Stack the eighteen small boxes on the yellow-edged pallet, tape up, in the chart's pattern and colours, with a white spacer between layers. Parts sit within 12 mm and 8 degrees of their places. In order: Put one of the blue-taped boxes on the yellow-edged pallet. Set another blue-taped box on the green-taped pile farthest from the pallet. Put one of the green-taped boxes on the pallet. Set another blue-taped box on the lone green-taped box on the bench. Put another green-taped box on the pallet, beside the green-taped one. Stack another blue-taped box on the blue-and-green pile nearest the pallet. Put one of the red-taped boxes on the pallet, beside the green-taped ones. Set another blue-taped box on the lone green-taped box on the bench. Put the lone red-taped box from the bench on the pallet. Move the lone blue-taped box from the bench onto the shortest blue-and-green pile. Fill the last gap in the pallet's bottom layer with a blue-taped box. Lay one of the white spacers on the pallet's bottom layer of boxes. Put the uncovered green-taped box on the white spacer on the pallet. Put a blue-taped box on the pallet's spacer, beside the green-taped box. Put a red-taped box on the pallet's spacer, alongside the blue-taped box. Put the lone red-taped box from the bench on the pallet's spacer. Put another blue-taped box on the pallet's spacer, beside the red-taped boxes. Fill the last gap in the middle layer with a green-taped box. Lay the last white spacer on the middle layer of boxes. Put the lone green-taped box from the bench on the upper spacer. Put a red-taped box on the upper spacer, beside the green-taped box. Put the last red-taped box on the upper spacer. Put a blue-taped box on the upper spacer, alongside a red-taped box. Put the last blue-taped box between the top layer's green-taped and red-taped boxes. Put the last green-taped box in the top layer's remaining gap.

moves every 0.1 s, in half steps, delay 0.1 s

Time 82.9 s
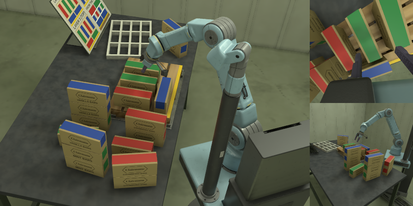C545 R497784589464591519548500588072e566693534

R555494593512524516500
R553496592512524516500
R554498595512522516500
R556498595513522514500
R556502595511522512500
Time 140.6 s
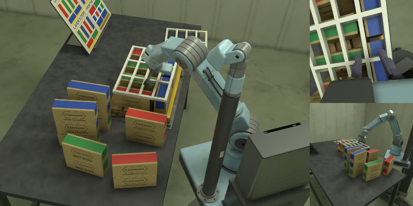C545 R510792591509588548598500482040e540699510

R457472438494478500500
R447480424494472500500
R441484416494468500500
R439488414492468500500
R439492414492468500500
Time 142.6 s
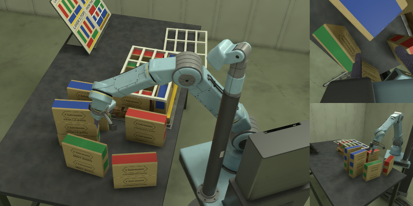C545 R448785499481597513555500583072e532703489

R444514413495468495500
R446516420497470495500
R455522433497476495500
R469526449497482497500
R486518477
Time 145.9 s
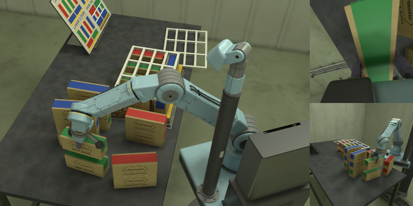C545 R435788480483598505532501595057e522714485

R502392501
R509398513500506500500
R518408530500512500500
R533430553500522500500
R546452573502532501500
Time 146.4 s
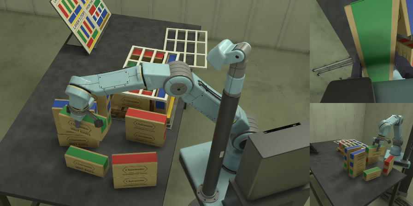C545 R438764484484598506538501592057e527708486

R550470587502536501500
R549480589501536498500
R545486590501536498500
R543488589500536500500e527480516
R541494591500536500500
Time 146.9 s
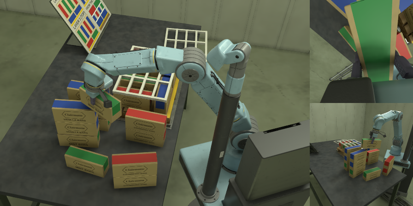C545 R452758510487598512569501572057e539697494

R536496592501536498500
R531500594501536498500
R529502594502536501500
R527504595502536501500
R524506596501536498500
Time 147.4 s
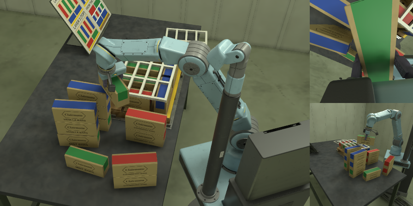C545 R460758533491598515588501547057e542696499

R519512595501536498500
R516514596501538498500
R512516597502536501500
R511522599502536501500
R507528600500536500500
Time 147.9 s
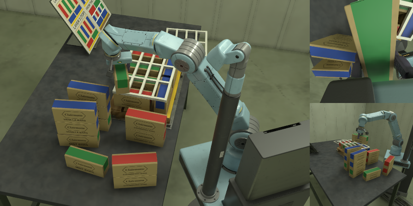C545 R465763563498598518599500511057e535703511

R504534597500534500500
R501546592501534498500
R500554581501530498500
R498558558502520501500
R498554535502512501500
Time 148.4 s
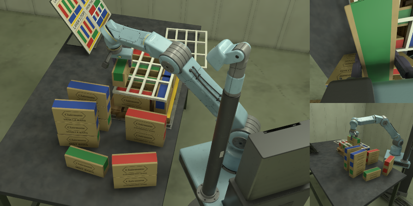C545 R465775585503598517599500483057e527714523

R501530513
hold
hold
hold
R499510498
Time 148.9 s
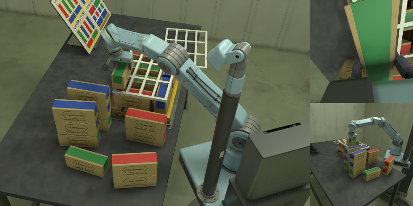C545 R465781588503598517598500480057e525719526

R501520498
R501526498
R500522500
R500512500
hold
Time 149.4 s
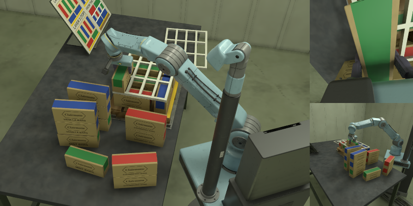C545 R465787588503598517598500480057e524720527

hold
R501498498
R501500498500500500515
hold
hold
hold
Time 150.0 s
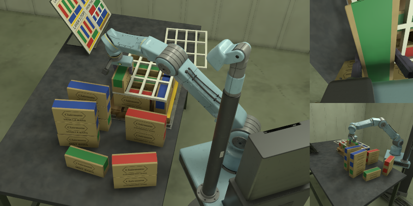C545 R465787587503598517598500480071e524720526

R500496500
R498478501
R494456500
R491432493500496500500
R488422482500488500500
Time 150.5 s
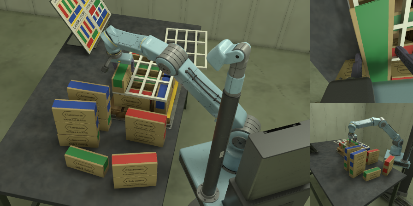C545 R464782588503598517598500480072e525719527

R483440464498476499500
R477464450498466499500
R474480445500464500500
R475484443500462500500
R473488440500462500500
